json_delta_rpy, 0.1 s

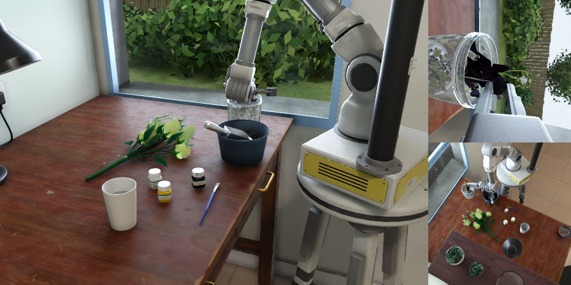R 457 -89 144, 49 -81 -32, 8 -32 94, 19. Camera -382 910 567, 65 -64 -42, -70 -71 -1

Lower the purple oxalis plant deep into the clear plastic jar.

{"arm": {"grip": 0.20}}
